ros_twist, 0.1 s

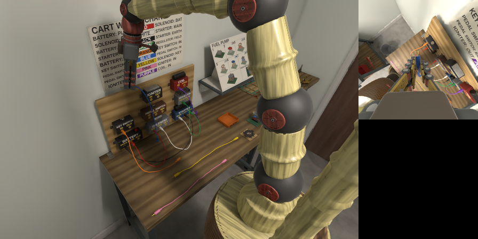R 657 -6 1394, 14 12 -98, 70 -71 1, 12. Camera 45 434 1833, 47 -59 -65, -78 -63 1

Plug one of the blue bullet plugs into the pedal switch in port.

twist: {linear: {x: -0.004, y: 0.007, z: 0.099}, angular: {x: -0.02, y: 0.00, z: -0.21}}
gripper: {position: 0.000}
